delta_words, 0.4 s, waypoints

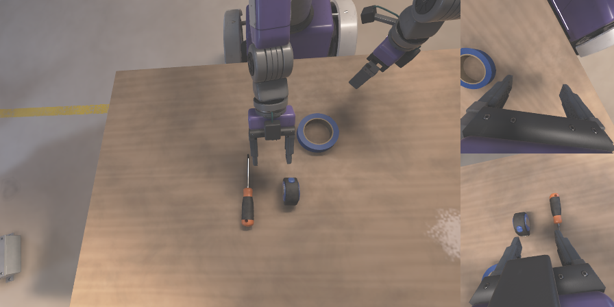R 32 544 160, 2 80 -60, -100 1 -2, 68. L 294 554 392, -12 98 13, 72 0 69, 94. Camera 1122, -12 95 30, 99 12 0

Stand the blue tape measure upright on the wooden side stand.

R right 49 down 17 near 73 tipnear 11 L tipaway 0
